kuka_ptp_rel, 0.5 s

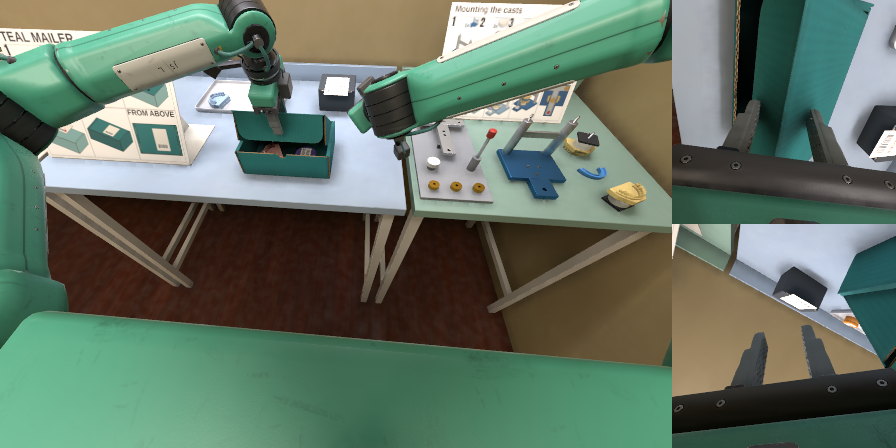R joints 122 19 -122 114 -141 64 72, 666 -24 186, 89 11 -45, -37 75 -55, 36. L joints 96 40 -85 100 -98 89 -31, 648 184 143, 28 0 -96, 96 -1 28, 49. Torso joints 558. Base. Camera 127 6 477, 57 5 -82, 8 -100 0

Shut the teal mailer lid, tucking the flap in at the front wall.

R: PTP_REL {A1 3.58, A2 3.47, A3 -3.03, A4 -0.86, A5 0.95, A6 -6.63, A7 -9.67}
L: PTP_REL {A1 -3.68, A2 4.99, A3 -3.02, A4 13.58, A5 -19.08, A6 -7.86, A7 10.92}
L: GRIP(48.2)
